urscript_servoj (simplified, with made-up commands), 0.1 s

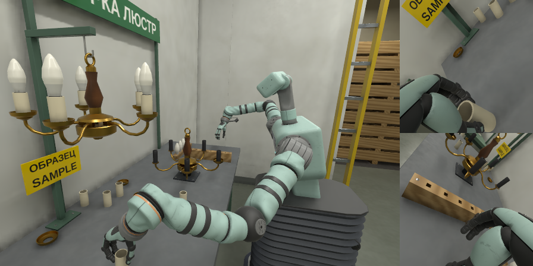R joints 75 110 -72 97 161 -70 -50, 462 -438 121, 0 -1 -100, 50 87 0, 46, tips 13 10 105, 20 68 105, 5 68 106. L joints 40 55 36 65 82 -109 3, 534 625 73, 0 0 -100, -100 3 0, 24, tips 13 -20 105, 20 -56 105, 6 -57 105. Torso joints 155. Base. Camera 246 972 498, 25 -94 -24, -96 -26 2
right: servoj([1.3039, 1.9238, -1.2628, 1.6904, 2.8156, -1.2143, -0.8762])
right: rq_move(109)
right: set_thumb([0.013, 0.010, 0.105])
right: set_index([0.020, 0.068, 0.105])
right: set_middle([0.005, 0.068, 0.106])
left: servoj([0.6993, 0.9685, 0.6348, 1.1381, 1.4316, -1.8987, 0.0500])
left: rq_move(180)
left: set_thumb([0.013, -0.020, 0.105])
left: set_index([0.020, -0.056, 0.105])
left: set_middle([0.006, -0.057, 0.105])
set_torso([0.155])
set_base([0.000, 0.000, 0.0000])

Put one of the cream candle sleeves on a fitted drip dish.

right: servoj([1.3037, 1.9242, -1.2630, 1.6904, 2.8162, -1.2142, -0.8770])
right: set_thumb([0.012, 0.009, 0.105])
right: set_middle([0.005, 0.069, 0.106])
left: servoj([0.6638, 0.9516, 0.6243, 1.2693, 1.4801, -1.9649, 0.1754])
left: rq_move(227)
left: set_thumb([0.014, -0.031, 0.102])
left: set_index([0.019, -0.050, 0.103])
left: set_middle([0.006, -0.052, 0.103])
set_base([0.000, 0.000, -0.0001])
